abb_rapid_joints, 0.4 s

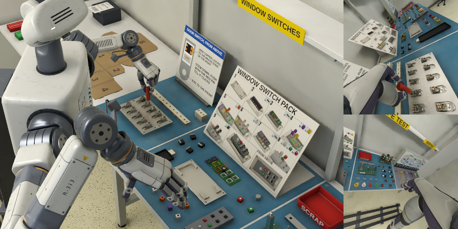R joints 16 88 38 124 98 -105 34, 349 -396 545, 0 0 -100, 100 0 0, 96, tips 15 -12 123, 21 106 124, 4 106 125, -13 107 122, -28 104 102. L joints -45 44 48 87 99 -72 -80, 245 588 91, 4 -3 -100, -81 58 -5, 4, tips 15 -32 124, 16 -59 125, 7 -45 63, -11 -43 56, -22 -42 51. Torso joints 829. Base. Camera 423 -1174 1392, -4 78 -63, 100 5 0
T_ROB_R: MoveAbsJ [16.0,87.6,38.3,124.1,98.0,-105.5,34.0], vmax, fine, tool0;
T_ROB_R: g_MoveTo 96.0;
T_ROB_R: Set_thumb [14.9,-12.0,123.1];
T_ROB_R: Set_index [21.1,105.6,124.2];
T_ROB_R: Set_middle [3.9,106.3,125.3];
T_ROB_R: Set_ring [-12.5,106.7,121.6];
T_ROB_R: Set_little [-28.1,104.4,102.2];
T_ROB_L: MoveAbsJ [-45.1,44.0,48.2,87.1,99.2,-71.9,-79.7], vmax, fine, tool0;
T_ROB_L: g_MoveTo 4.5;
T_ROB_L: Set_thumb [15.3,-32.3,123.9];
T_ROB_L: Set_index [15.9,-58.7,124.9];
T_ROB_L: Set_middle [7.0,-44.9,62.9];
T_ROB_L: Set_ring [-10.6,-42.9,55.6];
T_ROB_L: Set_little [-22.2,-42.1,50.6];
Set_torso [828.7];
Set_base [0.0,0.0,0.0];

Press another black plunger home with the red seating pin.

T_ROB_R: MoveAbsJ [16.0,87.6,38.3,124.0,98.0,-105.6,33.9], vmax, fine, tool0;
T_ROB_L: MoveAbsJ [-46.6,44.3,50.8,89.1,99.5,-73.3,-77.7], vmax, fine, tool0;
T_ROB_L: g_MoveTo 0.0;
T_ROB_L: Set_thumb [18.9,-58.2,113.9];
T_ROB_L: Set_index [20.7,-33.6,113.0];
T_ROB_L: Set_middle [6.9,-44.4,63.1];
T_ROB_L: Set_ring [-10.8,-43.1,55.2];
T_ROB_L: Set_little [-21.8,-42.1,50.6];
Set_base [-0.1,0.1,0.0];
